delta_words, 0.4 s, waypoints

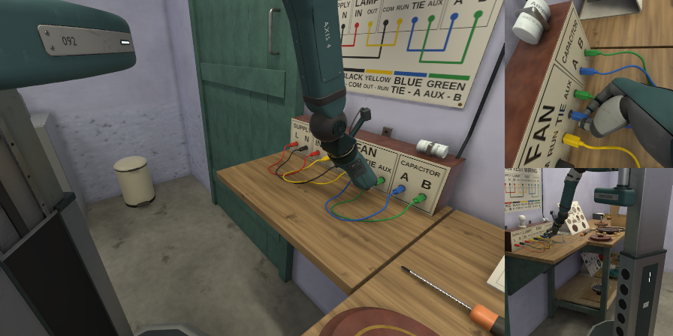R 289 326 575, 35 55 76, 43 63 -65, 0, tips 15 36 124, 16 57 125, 6 45 63. Base. Camera 368, -1 45 89, 100 2 0

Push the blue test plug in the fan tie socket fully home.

R right 8 up 1 away 10 tipaway 0 close 1t505533483i507467481m500500500 B500500500
